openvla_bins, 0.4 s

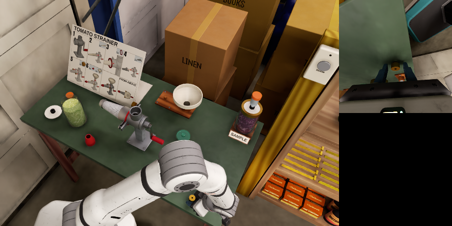R 95 341 1103, -40 21 89, -68 59 -44, 42. Camera 1111, 2 -59 -81

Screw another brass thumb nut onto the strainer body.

128 128 128 128 128 128 40
